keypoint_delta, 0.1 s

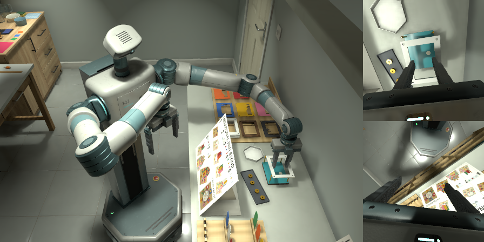R -98 891 861, 0 100 0, 71 0 71, 128. L 462 1134 929, 0 100 0, 100 0 2, 51. Base. Camera 1227, -2 67 75, 100 3 0

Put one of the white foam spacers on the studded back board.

R500500500500500500500500500 L498499507504501500495501500 B500500500
